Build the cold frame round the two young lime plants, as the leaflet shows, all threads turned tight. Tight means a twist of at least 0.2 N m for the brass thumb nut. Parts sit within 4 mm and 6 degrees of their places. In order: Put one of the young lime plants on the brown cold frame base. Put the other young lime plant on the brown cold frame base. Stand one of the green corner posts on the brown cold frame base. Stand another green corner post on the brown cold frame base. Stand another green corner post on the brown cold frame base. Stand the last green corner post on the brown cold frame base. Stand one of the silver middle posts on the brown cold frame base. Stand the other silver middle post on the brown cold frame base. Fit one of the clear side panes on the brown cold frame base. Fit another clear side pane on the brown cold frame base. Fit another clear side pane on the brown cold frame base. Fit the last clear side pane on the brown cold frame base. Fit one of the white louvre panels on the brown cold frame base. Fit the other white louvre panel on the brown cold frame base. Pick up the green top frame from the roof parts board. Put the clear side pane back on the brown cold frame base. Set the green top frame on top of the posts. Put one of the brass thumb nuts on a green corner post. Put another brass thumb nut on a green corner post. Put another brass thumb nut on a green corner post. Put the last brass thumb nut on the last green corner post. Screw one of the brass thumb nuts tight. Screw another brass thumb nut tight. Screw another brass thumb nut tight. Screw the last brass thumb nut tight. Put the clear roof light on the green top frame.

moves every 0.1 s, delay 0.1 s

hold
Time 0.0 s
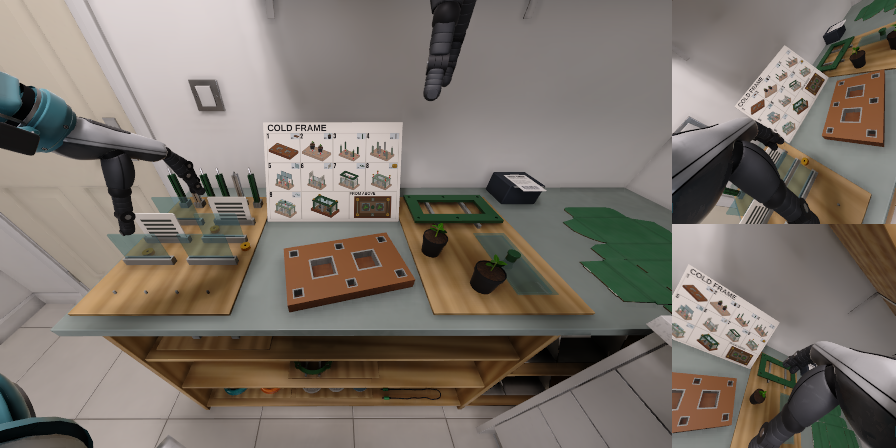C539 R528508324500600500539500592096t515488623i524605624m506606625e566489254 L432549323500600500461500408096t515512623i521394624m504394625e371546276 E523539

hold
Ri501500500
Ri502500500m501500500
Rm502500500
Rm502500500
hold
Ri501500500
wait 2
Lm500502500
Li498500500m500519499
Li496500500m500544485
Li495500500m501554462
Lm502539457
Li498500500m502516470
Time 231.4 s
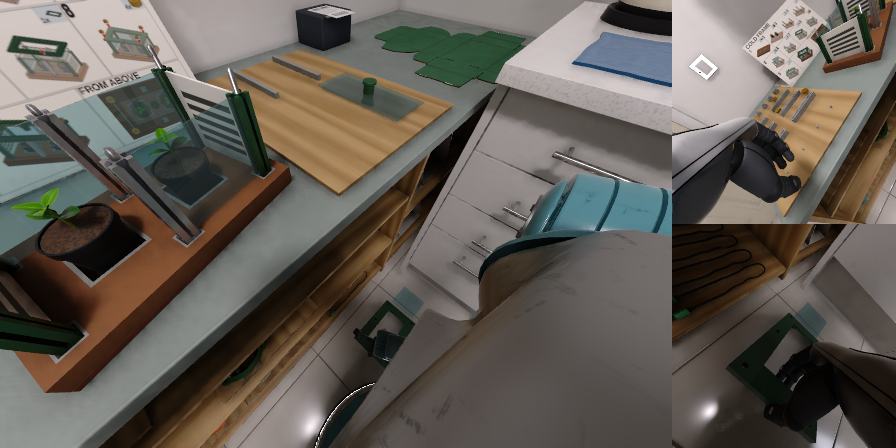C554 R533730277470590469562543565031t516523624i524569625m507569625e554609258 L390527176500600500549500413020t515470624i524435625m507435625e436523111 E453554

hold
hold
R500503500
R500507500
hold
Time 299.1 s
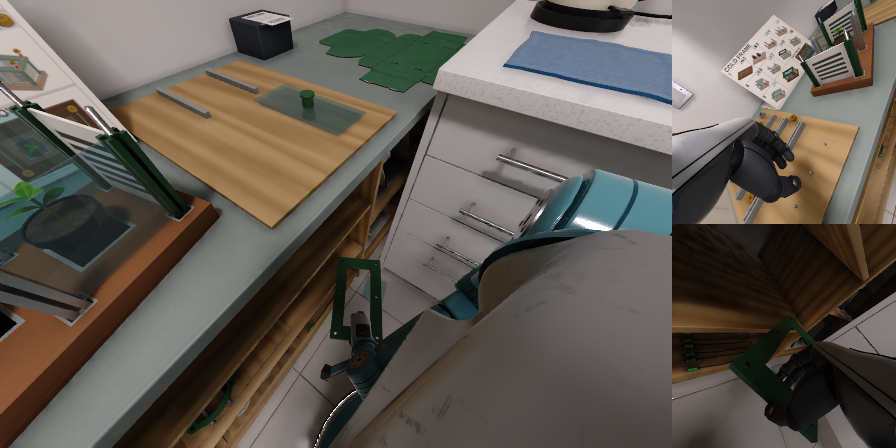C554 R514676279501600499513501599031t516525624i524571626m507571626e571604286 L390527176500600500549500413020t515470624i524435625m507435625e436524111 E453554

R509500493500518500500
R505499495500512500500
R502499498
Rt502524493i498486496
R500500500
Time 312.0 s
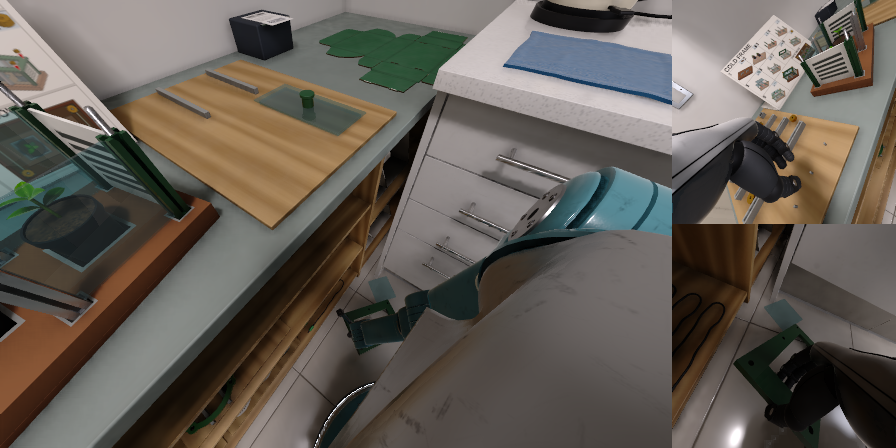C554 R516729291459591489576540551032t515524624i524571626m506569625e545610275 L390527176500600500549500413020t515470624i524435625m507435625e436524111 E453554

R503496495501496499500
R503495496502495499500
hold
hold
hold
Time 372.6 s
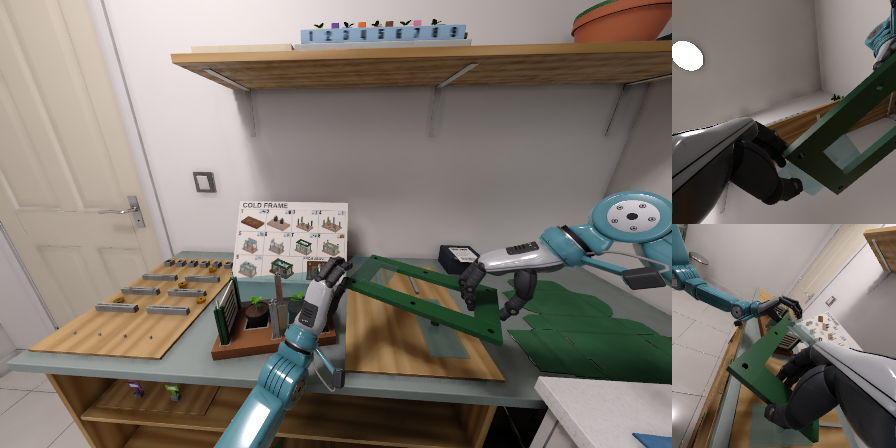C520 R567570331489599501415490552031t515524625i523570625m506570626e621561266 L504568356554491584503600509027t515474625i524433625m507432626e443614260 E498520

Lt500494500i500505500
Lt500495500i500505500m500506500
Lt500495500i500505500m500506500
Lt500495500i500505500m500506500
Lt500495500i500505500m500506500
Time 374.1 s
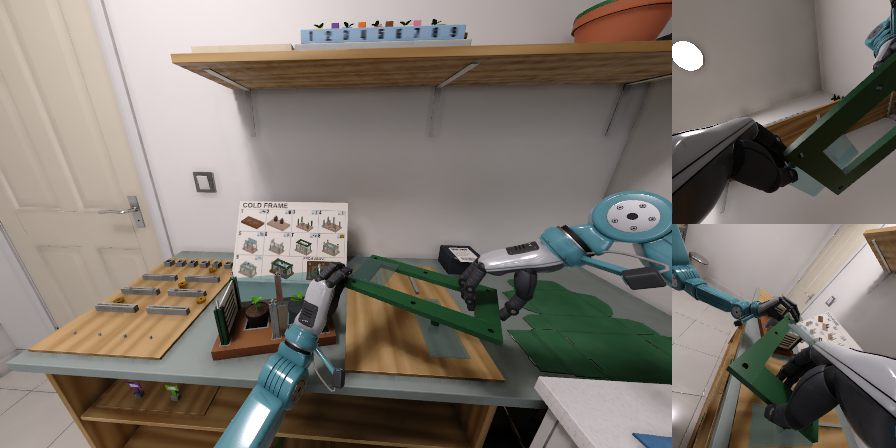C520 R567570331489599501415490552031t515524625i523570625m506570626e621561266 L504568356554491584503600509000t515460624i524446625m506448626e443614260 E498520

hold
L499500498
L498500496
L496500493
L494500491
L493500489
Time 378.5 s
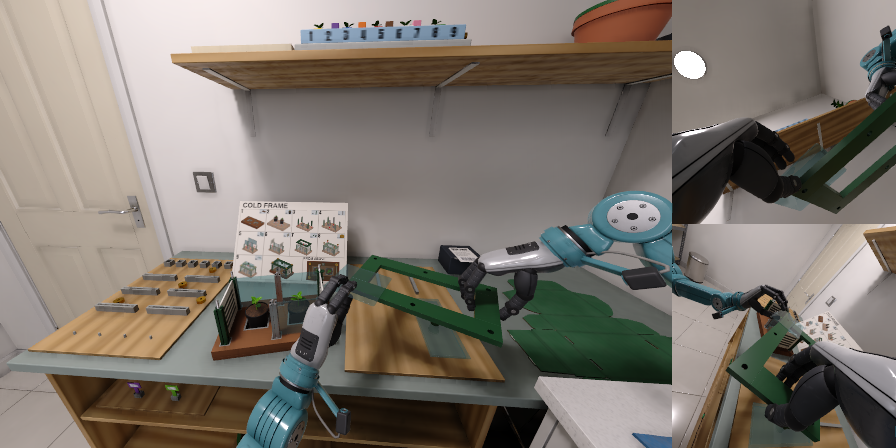C520 R567570331489599501415490552031t515524624i523570625m506570626e621561266 L505568340552490585503599510020t515471624i524436625m506436625e443621246 E498520

L500502501
hold
hold
Lt500497500i500502500m500503500
Lt500495500i500505500m500505500
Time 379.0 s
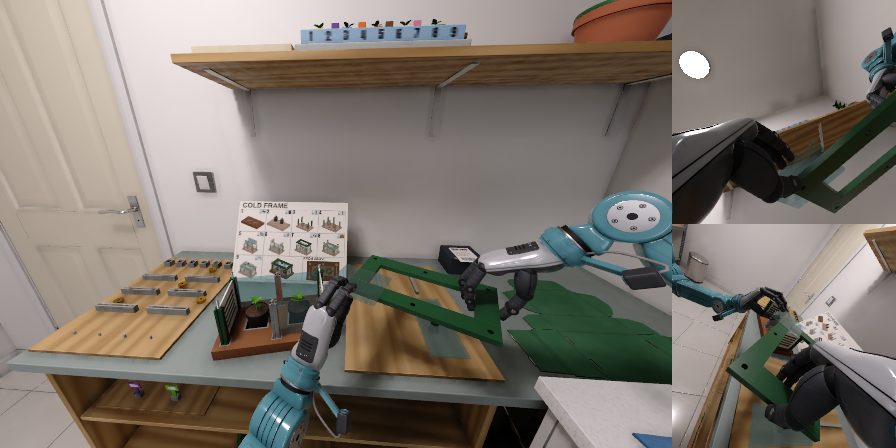C520 R567570331489599501415491552031t515524624i523570625m506570626e621561266 L505569340553488584505599511020t515471624i524436625m506436625e443620246 E498520

Lm500505500
Lt500496500i500505500m500505500
Lt500496500i500505500m500505500
Lt500496500i500505500m500505500
Lt500496500i500505500m500505500
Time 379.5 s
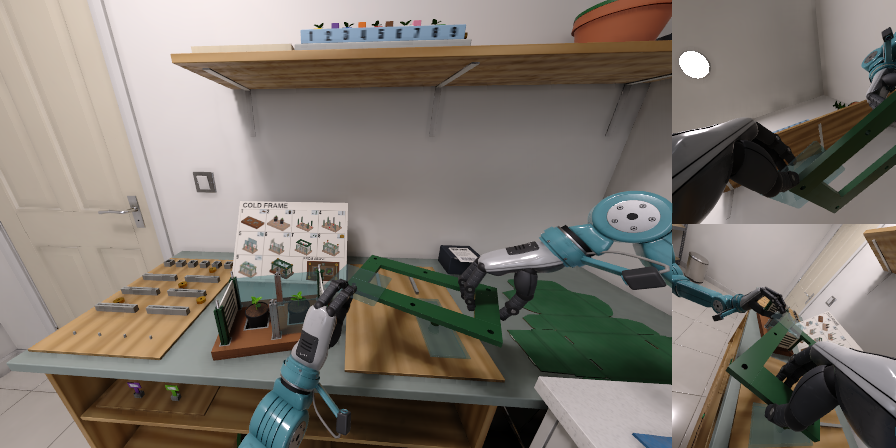C520 R567570331489599501415490552031t515524624i523570625m506570626e621561266 L505569340553488584505599511006t515464624i524443625m506444625e443620246 E498520

Lt500496500i500505500m500505500
Lt500499500m500501500
Lt500494498i499502499m500502498
Lt501488495i498504497m500505496
Lt502484494i498506497m500507496
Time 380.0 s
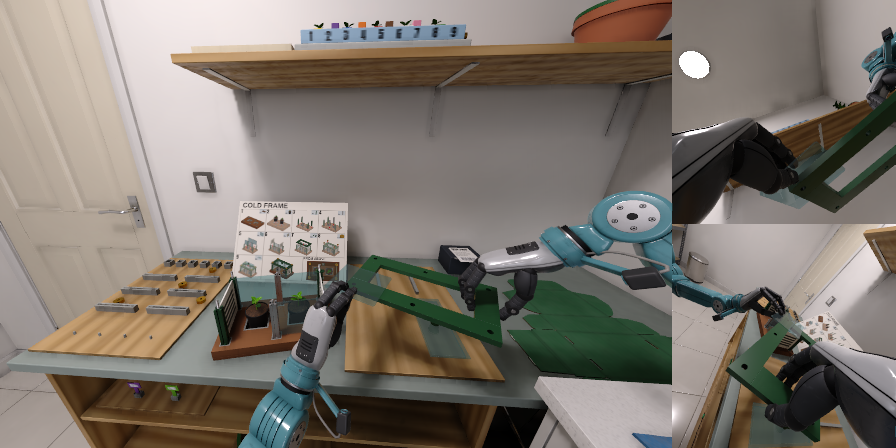C520 R567570331489599501415491552031t515524624i523570626m506570626e621561266 L505569340553488584505599511000t515462624i524447626m506447625e443620246 E498520

hold
Li498507498m499507497
Li498507497
hold
L499498499
L499496498
L498493497
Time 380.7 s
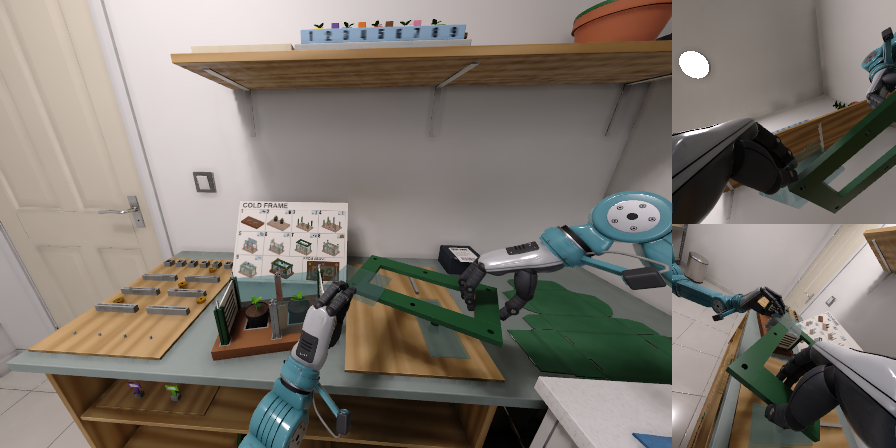C520 R567570331489599501415490552031t515524624i523570625m506570626e621561266 L505569340553488584505599511000t515460624i523447625m506447625e443620246 E498520

L498489496
L497487495
L497486494
L497488495
L498491497
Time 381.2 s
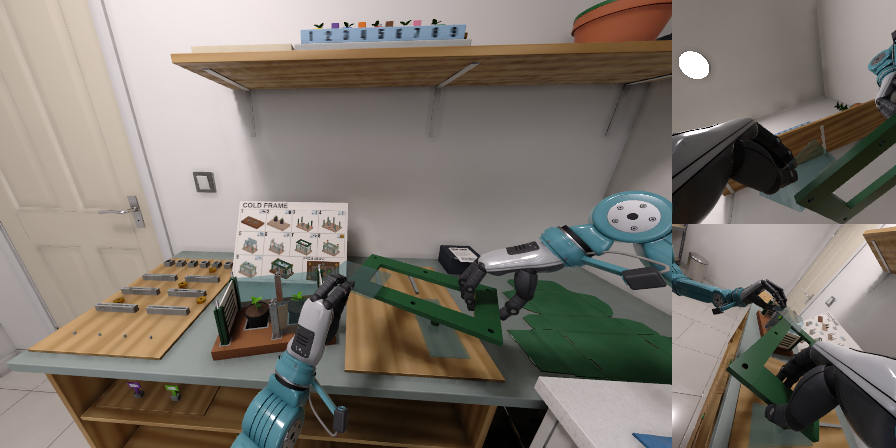C520 R567570331489599501415490552031t515524624i523570625m506570626e621561266 L504563338553488584505599511000t515460624i523447625m506447625e443621246 E498520

L498494498
hold
hold
hold
L499499501499500500500
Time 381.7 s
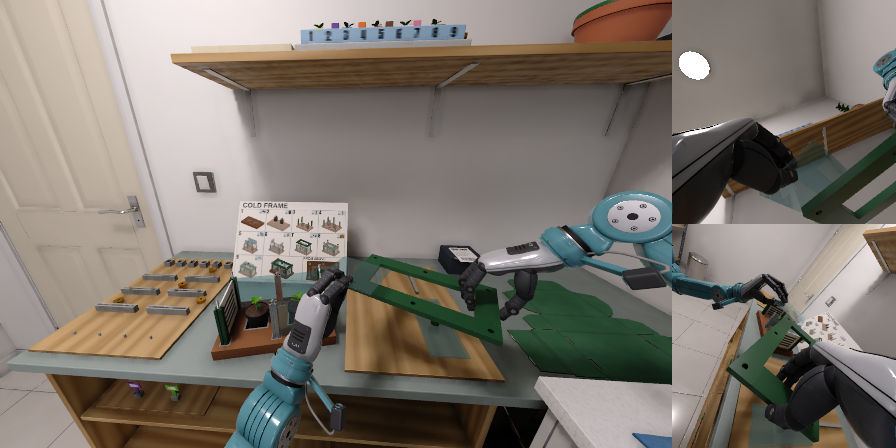C520 R567570331489599501415490552031t515524624i523570625m506570626e621561266 L503561337553488584505599510000t515460624i523447625m506447625e442621246 E498520

L497497502498499500500
L494494504496498500500
L491492506493498501500
L488489509491497502500
L486487510489496502500
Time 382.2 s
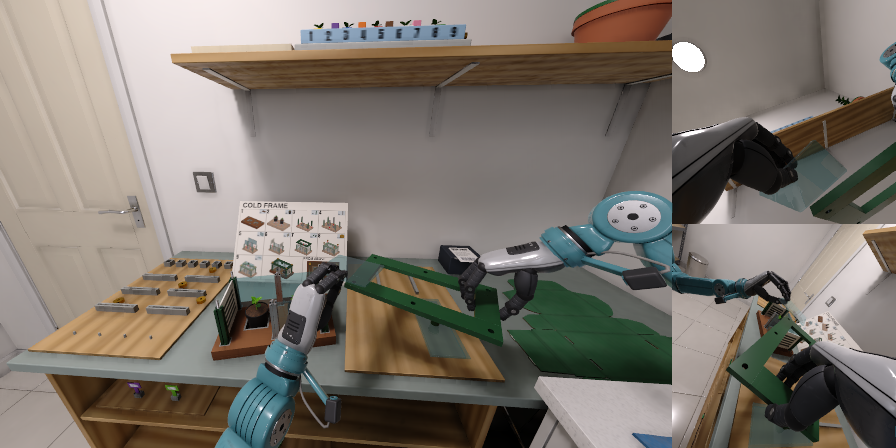C520 R567570331489599501415490552031t515524624i523570625m506570626e621561266 L500559339551496586504600503000t515460624i523447625m506447625e443621246 E498520

L484486512488496503500
L483485512486495503500e506494514
L481484513485494503500e504491519
L480485514485494503500e501489524
L480486514484494503500e495485529
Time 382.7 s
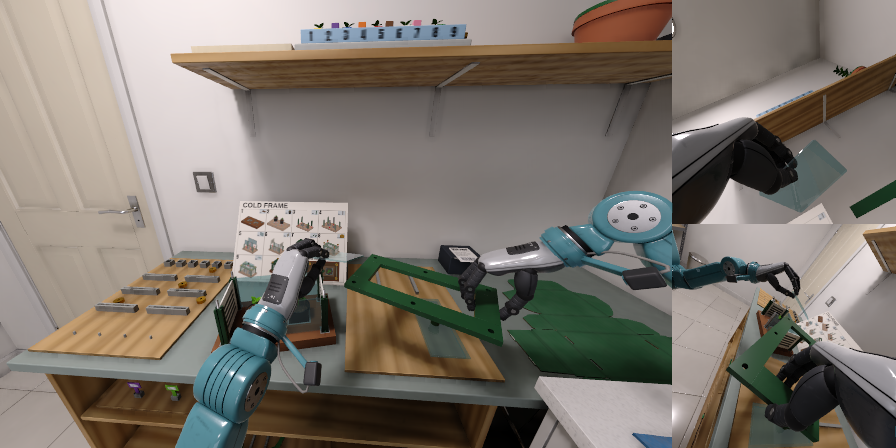C520 R567570331489599501415490552031t515524624i523570625m506570626e621561266 L491552346543520588499598479000t515460624i523447625m506447625e446618252 E498520

L480487514484494503500e491482532
L480487513484494503500t501486495i499506498m499507496e487478533
L482489512484495503500e485476533
L483492511485495503500e483475531
Rt502526492i498484495 L485494510486495503500e483476526
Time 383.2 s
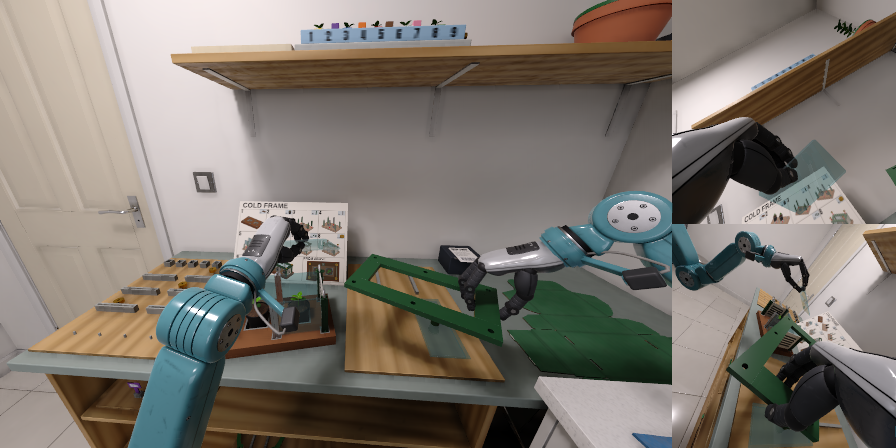C520 R567570331489599501415490552031t515524624i523570625m506570626e621561266 L482547352534544583497589454000t515460624i524447625m506447625e441608269 E498520

L491497506e489484516
L497498502497499501500e496494506
Le500499501
hold
L500500499
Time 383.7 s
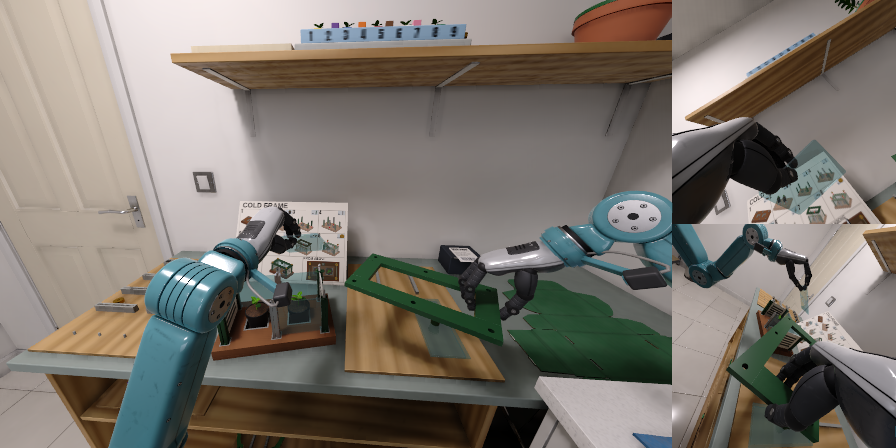C520 R567570331489599501415490552031t515524624i523570625m506570625e621561266 L477546355528556578497582443000t515460624i524447625m506447625e436601276 E498520

Le489497502
Le470490506
L500499500e456481509
Le453475509
L501500500e456472508
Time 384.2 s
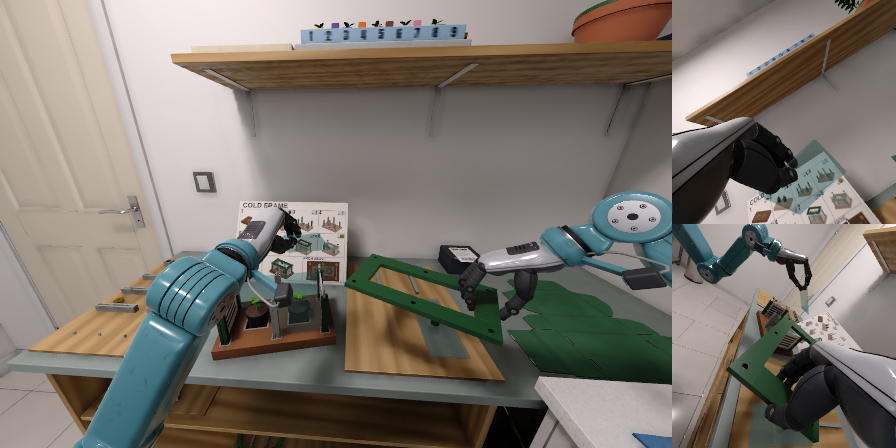C520 R567570331489599501415490552031t514524624i523570625m506570625e621561266 L477546355528555578497582443000t515460624i524447625m506448625e426597278 E498520

Le460469506
Le463465505
L500500499e466463504
L500500499e471462503
Le475461502
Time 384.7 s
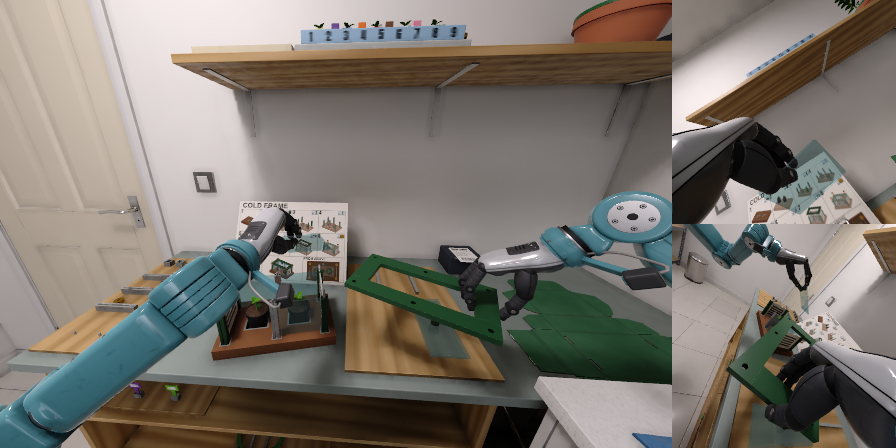C520 R567570331489599501415490552031t514524624i523570625m506570625e621561266 L477546355528555579498582443000t515460624i524447625m506448625e406580282 E498520

Le478460501
Le482460500
Le486462499
Le492475499
hold
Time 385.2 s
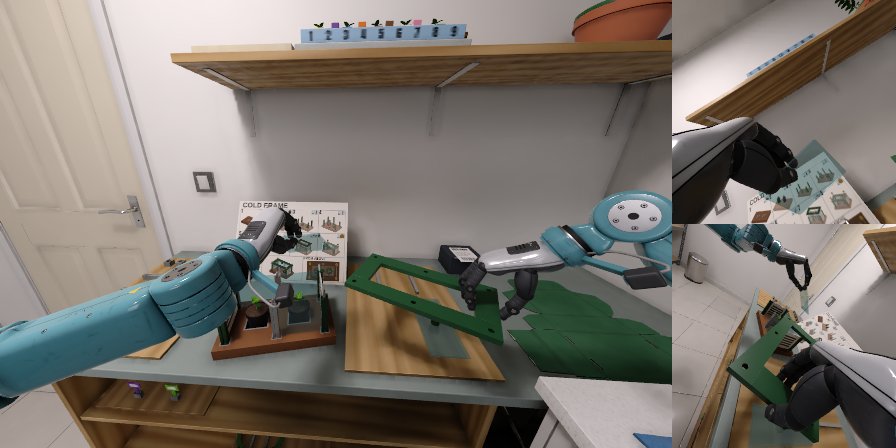C520 R567570331489599501415490552031t515524624i523570625m506570625e621561266 L477545355528555579498582443000t515460624i524447625m506448625e395560282 E498520

hold
L499501500498500500500
L497501500497499500500
L494501500494498501500
L491501500492497502500
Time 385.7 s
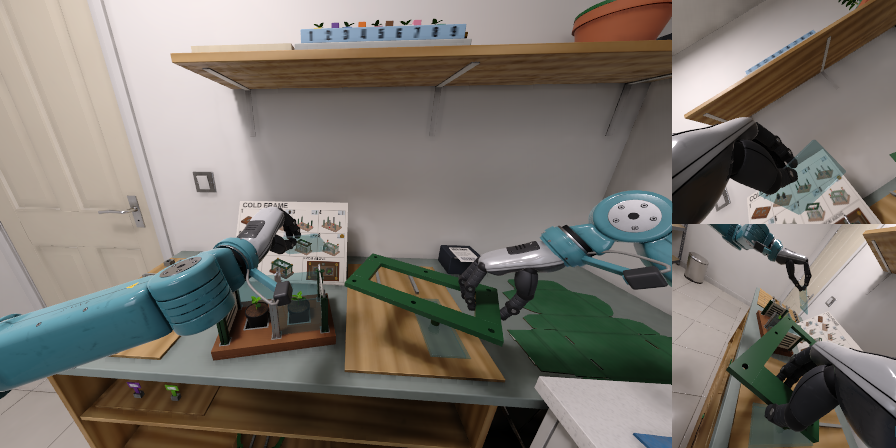C520 R567569331489599501415490552031t514524624i523570625m506570625e621561266 L476546355527558577498580440000t515460624i524447625m506448625e394557282 E498520

L487502500489496503500
L485503501487496503500
L484503501486495503500
L483503501484495503500e499482499
L482504501483494503500e499481499
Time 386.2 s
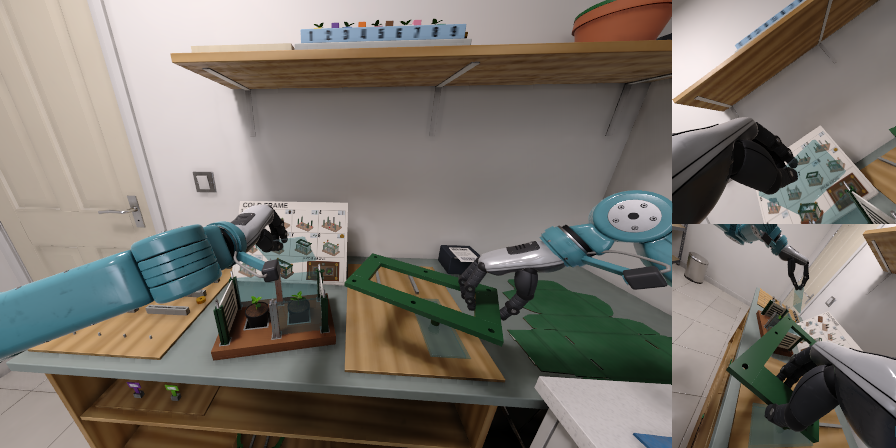C520 R567570331489599501415490552031t514524624i523570625m506570625e621561266 L469548355518575564500565424000t515460624i524447625m506448625e393551281 E498520

L481504501483494503500
L480505501482494504500
L480504501482494504500
L481504502483494504500
L482504502484494504500t500487495i498507497m500506497
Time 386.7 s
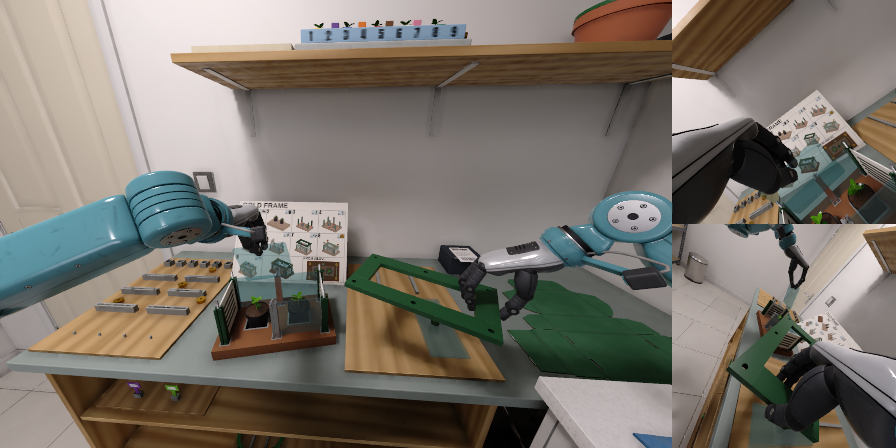C520 R567570331489599501415490552031t515524624i523570625m506570625e621561266 L458551355508592538506538408000t515460624i524447625m506448625e394543281 E498520

L483505502485494503500
L485504501486495503500
L487503501488496502500
L489503501491497502500
L492503501494497502500
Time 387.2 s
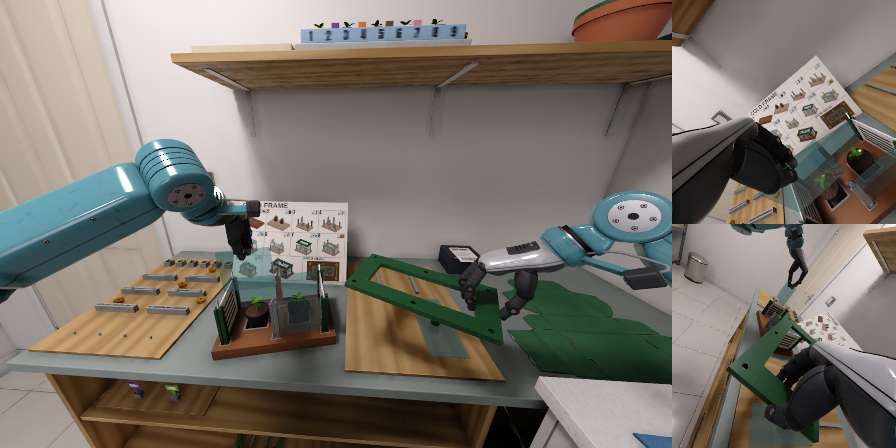C520 R567570331489599501415490552031t515524624i523570625m506570625e621561266 L450554354501599516512516402000t515460624i524447625m507447625e397539283 E498520

L495501501496498501500
L498500500
hold
hold
hold
E509502
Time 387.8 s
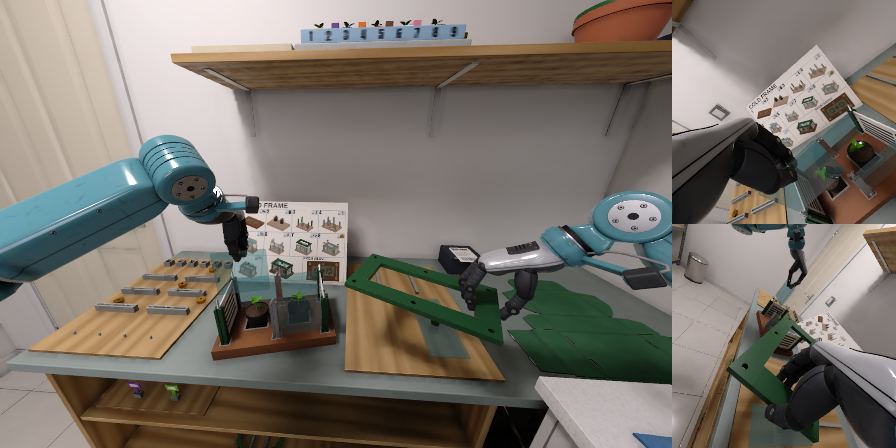C520 R567570331489599501415490552031t514524624i523570625m506570625e621561266 L448554354499600510515510402000t515460624i524447625m507447625e398538284 E498520

E532508
E561515
E582520
E581520
E558515
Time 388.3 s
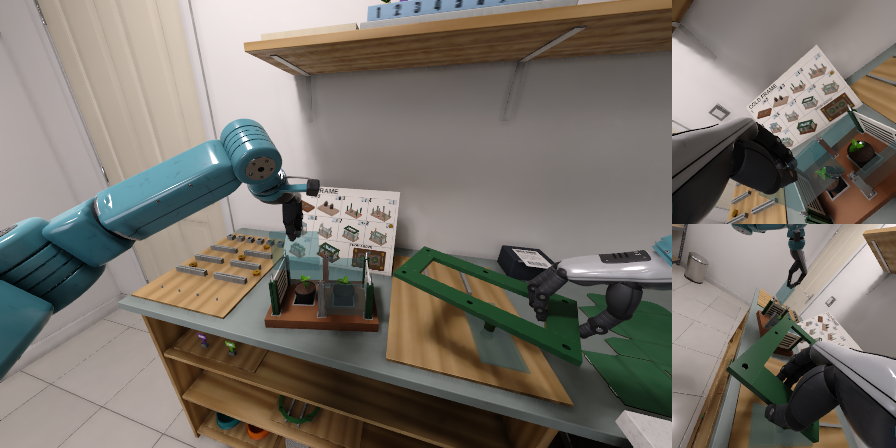C524 R591568310490599504431490572031t514524624i523570625m506570625e627560234 L482553363501600510489510401000t515460624i524447625m507447625e416536307 E512524

hold
hold
hold
hold
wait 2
L499503500501500501500
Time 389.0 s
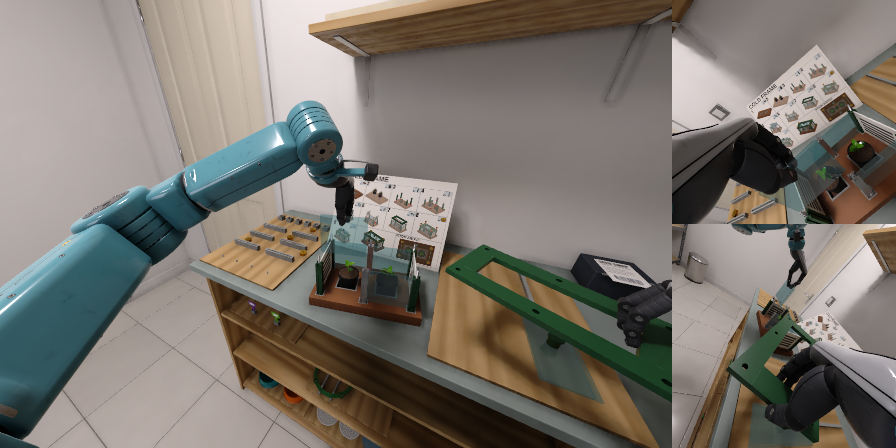C526 R603567295490599505442490581031t514524624i523570625m506570625e627559214 L503552364503600509474510404000t515460624i524447625m507447625e430535319 E521526

L499507501502501501500
L498509501503502500500
L498508501
hold
L500501500501500500500
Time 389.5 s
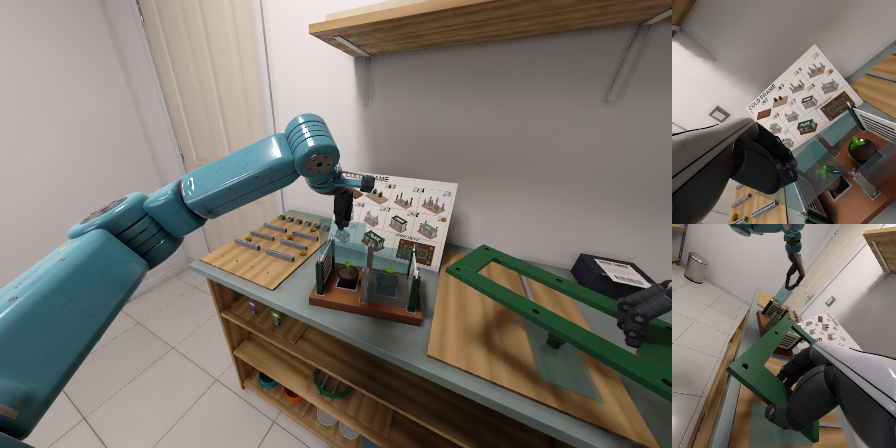C526 R603567295490599505442490581031t514524624i523570625m506570625e627559214 L502555365503599512473513405000t515460624i524447625m507447625e428537319 E521526

hold
hold
hold
L500504499
L500509499t502487495i499506498m499507497
L500511500
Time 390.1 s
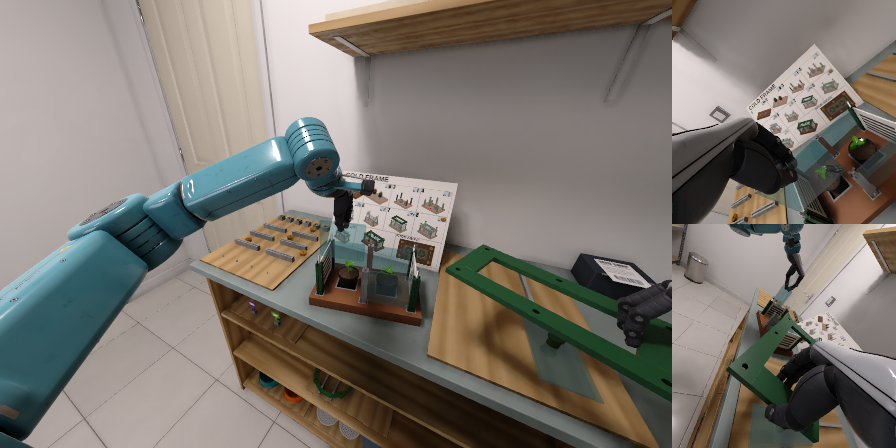C526 R603567295490599505442490581031t514524624i523570625m506570625e627559214 L502557365502599513473513405000t515460624i524447625m507447625e427538319 E521526

L500510500e496501499
Le496499499
hold
hold
L500500500
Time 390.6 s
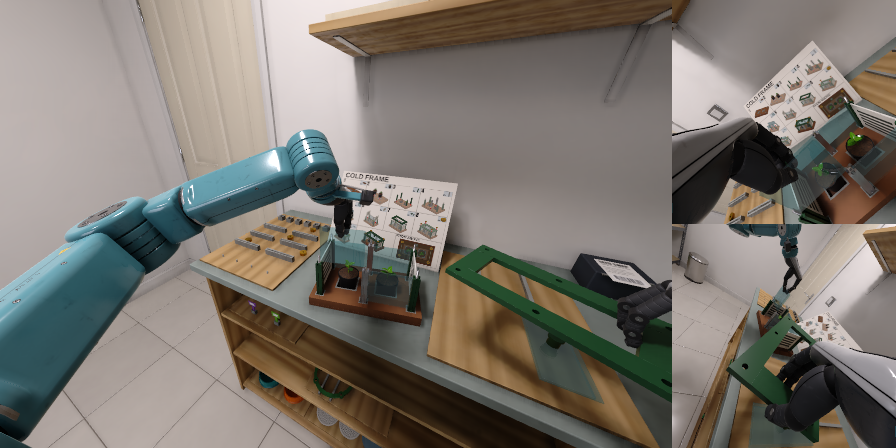C526 R603567295490599505442490581031t514524624i523570625m506570625e627559214 L502560365503599513473514405000t516460624i524447625m506447625e426539319 E521526

hold
L500500500500501500500
L500501500501502500500
L500502500
L500505500
L500508500
L500512500
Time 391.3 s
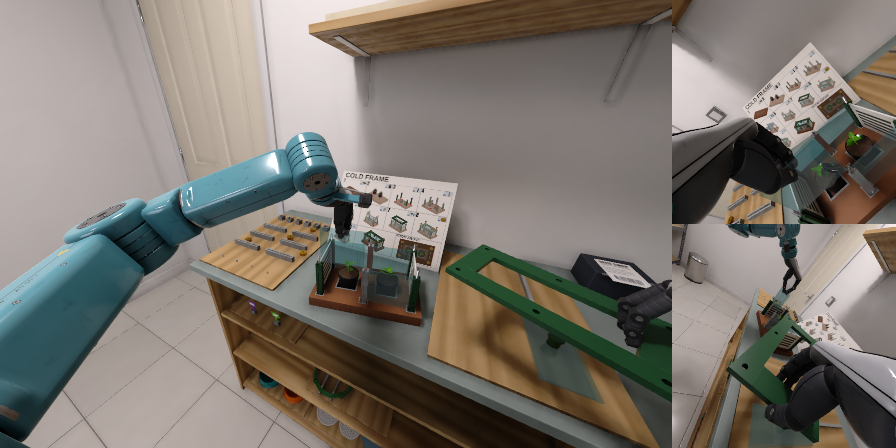C526 R603567295490599505442490581031t514524624i523570625m506570625e627559214 L502561365503599514471514405000t516460624i524447625m506447625e426540319 E521526

L500510500
L500505500
L500501500
hold
hold
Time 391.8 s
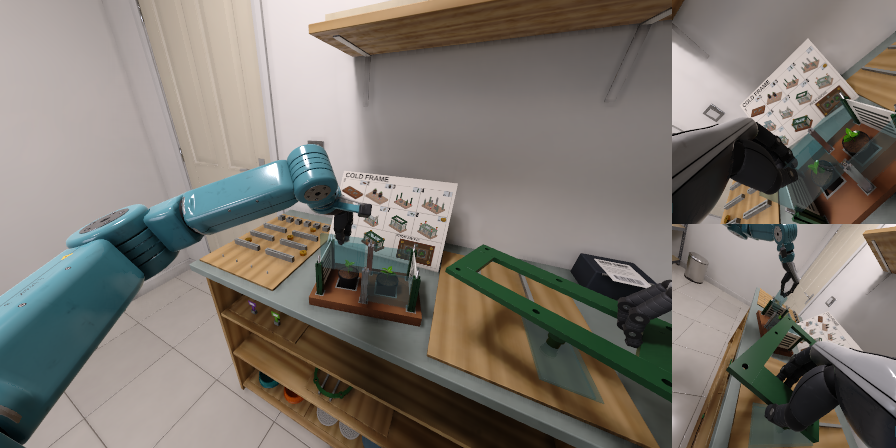C526 R603567295490599505442490581031t514524624i523570625m506570625e627559214 L502565365503599514471514405000t516460624i524447625m506447625e425542319 E521526

L500507500
L500516500
L500526500
L500532500
L500535499
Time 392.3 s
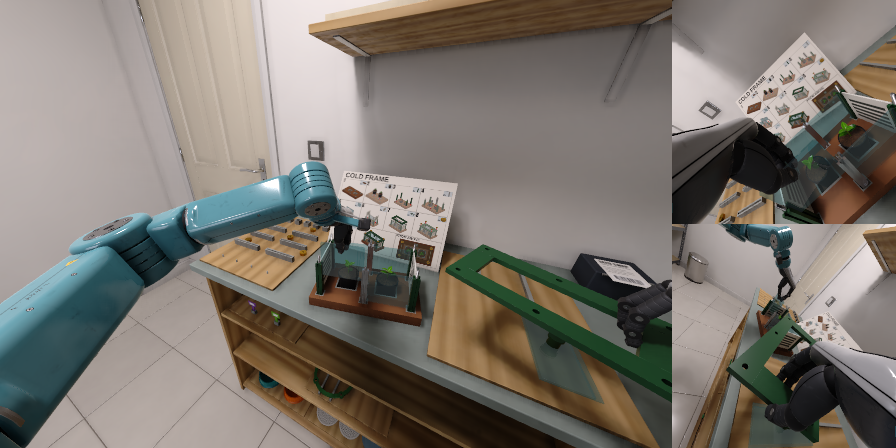C526 R603567295490599505442490581031t514524624i523570625m506570625e627559214 L502573365503599514471514405000t516460624i524447625m506447625e424545319 E521526

L500534499
L500527500
L499518500500500499500e497506499
L500509500
hold
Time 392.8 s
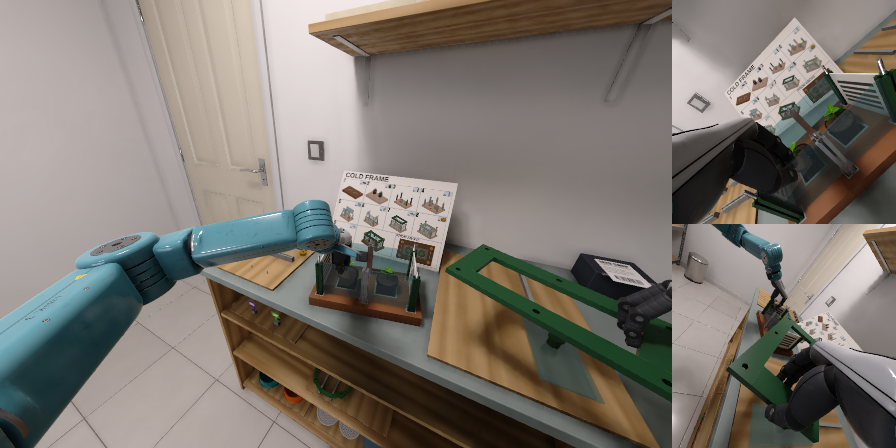C526 R603567295490599505442490581031t514524624i523570625m506570625e627559214 L502587365503599514471514405000t516460624i524447625m506447625e422552318 E521526

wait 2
Lt500493498i499503499m500503499
L500499500t501500500i500501500m500501500
L500498500t500501500i500499500m500499500
L500496500t500499500i500500499m500500499
L500489500t500499500i500499500m500499500
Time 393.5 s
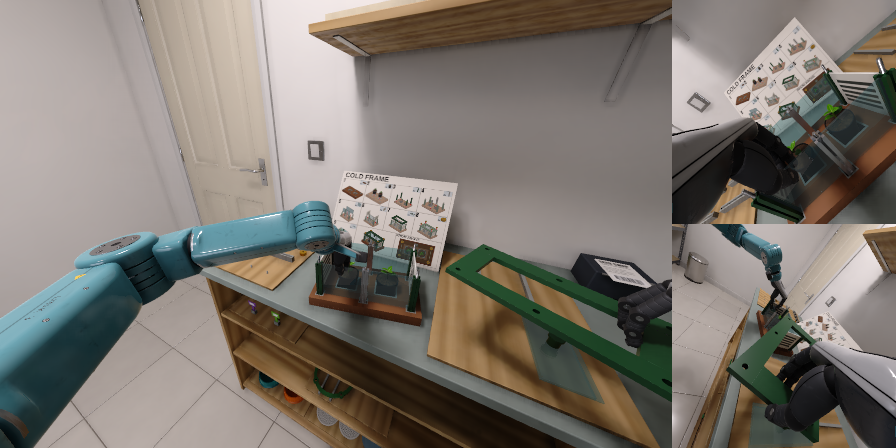C526 R603567295490599505442490581031t514524624i523570625m506570625e627559214 L502586365503599514471514405001t516462624i524446626m506446626e422552318 E521526

L498479499t500500499i500498500m500499500
L491468495499502501500t500507499i500491500m500491500
L482462489498505501500t500516499i500487499m500485499
L471464483497509501500t500515501i500487500m500485500
L461472477496511502500t500509501m500491500e460486484
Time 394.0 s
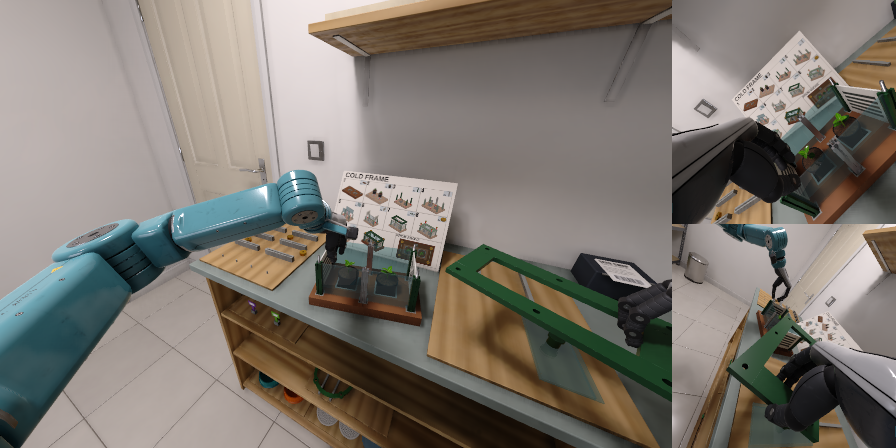C526 R603567295490599505442490581031t514524624i523570625m506570625e627559214 L499574362503599513468513406016t516469624i524438625m506438625e419547318 E521526

L456479474496510502500m500497500
L454483472496509502500
L453486472496510502500
L453487472496511502500
L455488473496510502500
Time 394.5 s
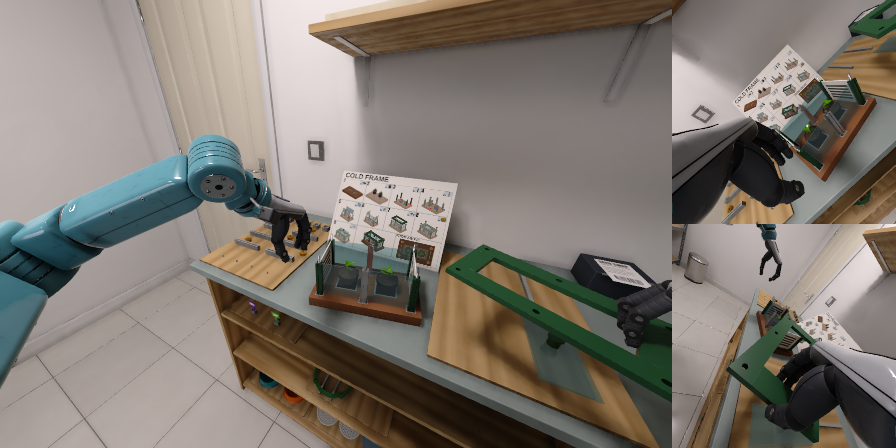C526 R603567295490599505442490581031t514524624i523570625m506570625e627559214 L474562348502600506449506414033t516478625i524430625m506429625e397543307 E521526

L459490475496508502500
L470495482496507502500
L481500489497506501500
R500500500500500500500
L497501499
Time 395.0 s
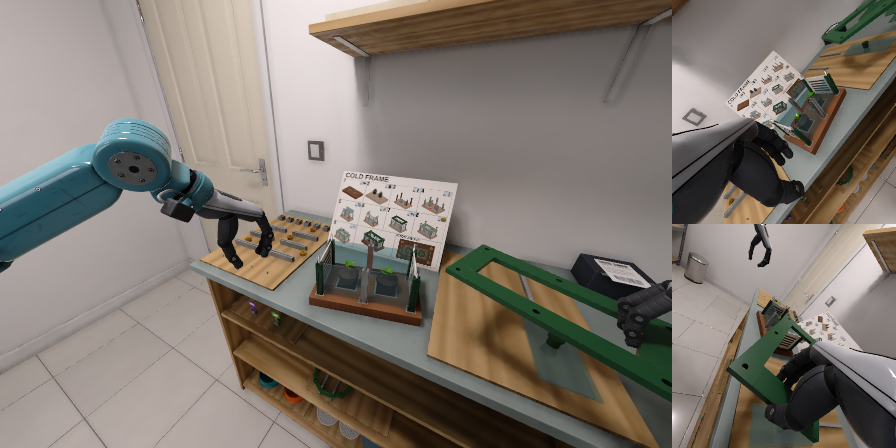C526 R603567295490599505442490581031t514524624i523570625m506570625e627559214 L458559338500600501438501422033t516478625i524430625m506429625e383543293 E521526

hold
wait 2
B501502499
B504508494
L500501500 B510517488
B516526482
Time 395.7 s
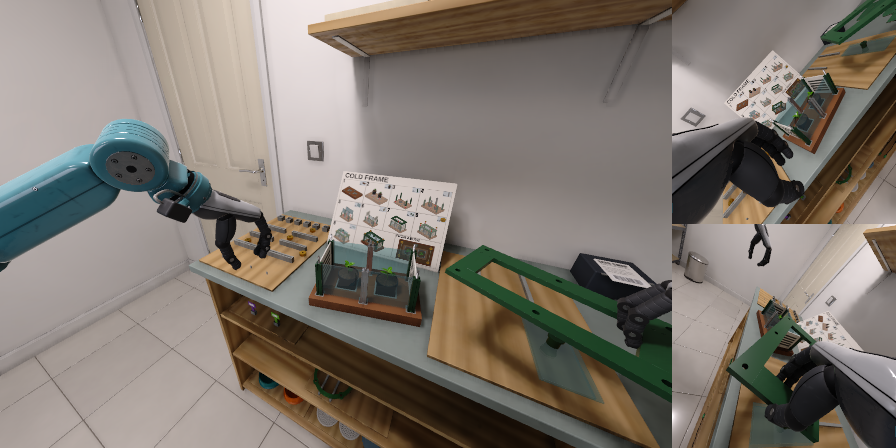C526 R603567295491599505442491581031t514524624i523570625m506570625e626559215 L458559338500600500438500422033t516478625i524430625m506429625e382543293 E521526

B520533477
B524540472
B529546468
B532550465
B534553462
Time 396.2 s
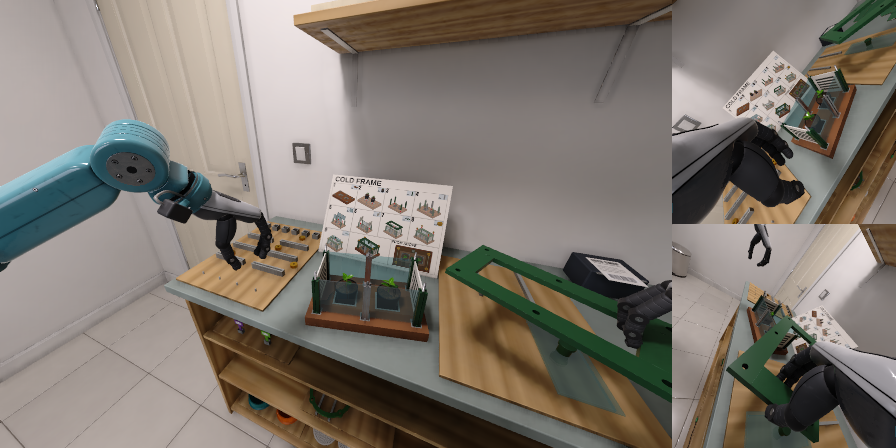C526 R603567295491599505442490581031t514524624i523570625m506570625e627559215 L458559338500600500438500422033t516478625i524430625m506429625e382543293 E521526

B535556460
Rt501526492i499485495m500485494 B536557459
B536557460
B535555461
B533552463
